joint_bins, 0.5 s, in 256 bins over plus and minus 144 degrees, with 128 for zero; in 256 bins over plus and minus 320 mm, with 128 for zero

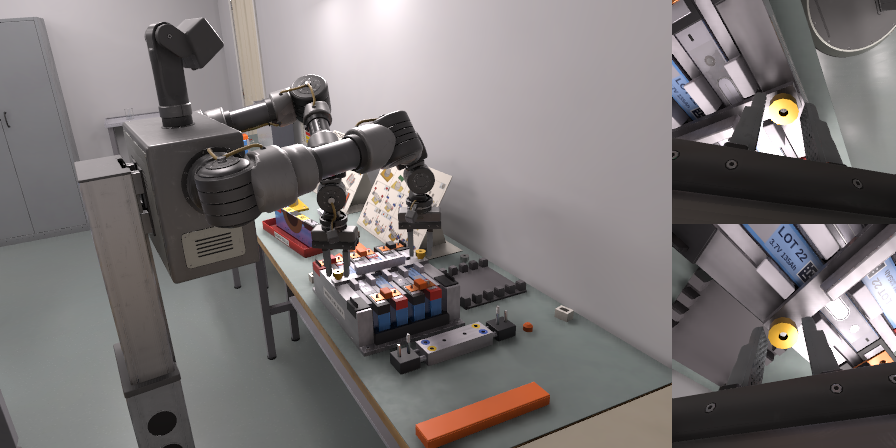R joints 96 -5 -121 57 -66 21 102, 618 -48 127, 0 0 -100, -80 60 0, 36. L joints 104 -10 -118 110 -56 3 -105, 377 -23 126, 0 0 -100, -74 67 0, 36. Torso joints 841. Base. Camera -150 -1124 726, 41 84 -36, 88 -46 -8

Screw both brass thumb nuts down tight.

130 127 123 130 133 131 79 84 125 130 132 128 123 127 180 84 127 128 128 128
